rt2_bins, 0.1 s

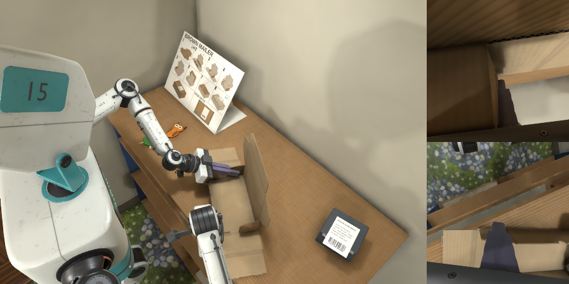R 348 -150 85, 13 21 -97, 34 91 24, 0. L 581 57 32, 83 -31 -45, 35 94 0, 2. Base. Camera 180 -496 979, 32 58 -75, 87 -49 0

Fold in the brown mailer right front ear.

0 128 128 118 128 128 128 255 128 128 128 128 128 128 255 128 128 128
